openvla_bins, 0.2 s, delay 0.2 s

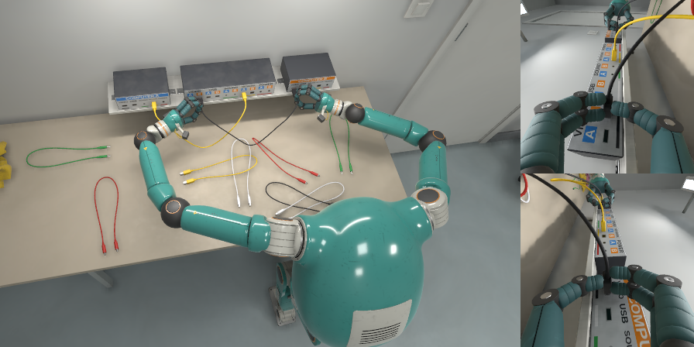R 128 -292 1454, -96 -30 -1, 14 -42 -90, 5, tips 0 -12 129, 12 11 130, -12 10 131. L -211 -246 1393, 77 -58 27, -2 40 92, 5, tips 0 12 130, 12 -9 131, -12 -10 130. Base. Camera 1347, 10 -45 -89

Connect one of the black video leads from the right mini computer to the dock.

127 125 129 128 128 128 0 128 128 128 128 128 128 128 128 128 127 126 130 128 128 128 0 128 128 128 128 128 128 128 128 128 128 128 128
